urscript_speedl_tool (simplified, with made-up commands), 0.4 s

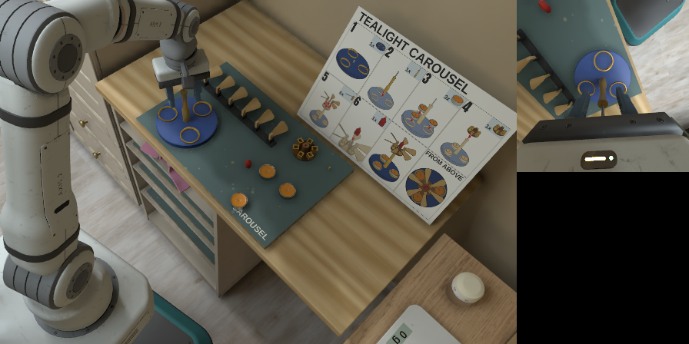R -115 829 699, -1 100 0, -93 0 -36, 49. Camera 938, 6 85 52, 100 -7 0

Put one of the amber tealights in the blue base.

speedl(in_tool([0.001, 0.002, -0.029, 0.00, 0.00, 0.00]), a=5)
rq_move(134)
